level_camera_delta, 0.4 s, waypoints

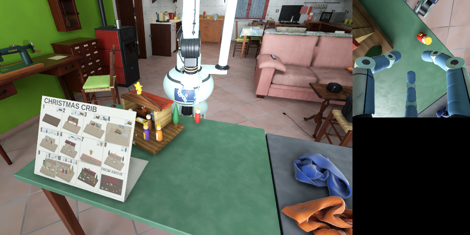R 77 400 793, 7 99 15, 99 -6 -10, 42, tips 0 -29 146, 25 15 147, -25 14 147. Base. Camera 559, 0 54 84, 100 0 0

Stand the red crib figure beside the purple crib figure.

R539542541499423486501t500500500i500500500m500500500 B500500500
